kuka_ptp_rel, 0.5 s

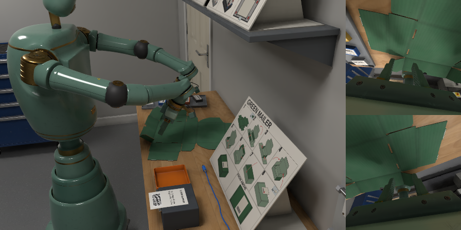R joints 80 15 -88 57 142 -124 -90, 479 -117 81, -48 4 -88, -7 -100 0, 46. L joints 82 11 -93 50 144 -125 -100, 494 117 81, -47 3 -88, -6 -100 0, 46. Torso joints 372. Base. Camera 641 -1318 735, -8 89 -44, 100 7 -5

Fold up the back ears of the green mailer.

R: PTP_REL {A1 -0.21, A2 4.26, A3 5.71, A4 3.47, A5 -22.25, A6 13.22, A7 -9.42}
R: GRIP(53.6)
L: PTP_REL {A1 1.18, A2 4.29, A3 3.58, A4 2.93, A5 -20.78, A6 18.39, A7 -12.11}
L: GRIP(49.3)
